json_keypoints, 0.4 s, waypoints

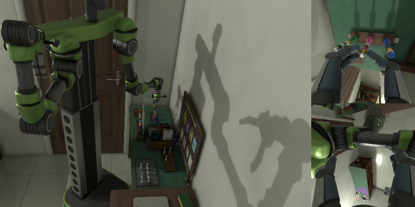R 188 -403 1703, -23 36 -90, 56 -71 -42, 126, tips 0 -75 146, 12 74 147, -12 74 147. L 94 655 891, -15 20 -97, 58 -78 -25, 17, tips 0 18 146, 12 -17 146, -12 -17 147. Base. Camera 1021 -940 2165, -42 71 -56, 83 55 9
{"right": {"points": [215.5, -446.8, 1811.6, 147.2, -351.6, 1734.2, 229.7, -455.0, 1672.1], "thumb": [0.0, -74.8, 145.6], "index": [11.5, 73.6, 146.7], "middle": [-11.5, 73.6, 146.7]}, "left": {"points": [112.2, 630.1, 1006.8, 104.8, 640.1, 886.0, 83.3, 668.9, 895.4], "thumb": [0.0, 17.6, 145.6], "index": [11.5, -16.5, 146.4], "middle": [-11.5, -16.9, 146.8]}, "base": [0.0, 0.0, 0.000]}

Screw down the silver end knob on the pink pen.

{"right": {"points": [215.3, -447.5, 1811.5, 147.0, -352.2, 1734.0, 229.5, -455.6, 1671.9]}, "left": {"points": [125.0, 662.3, 1006.8, 114.1, 661.1, 885.8, 78.1, 655.3, 895.0], "thumb": [0.0, 17.5, 145.6], "index": [11.5, -17.0, 146.3], "middle": [-11.5, -16.8, 146.2]}}
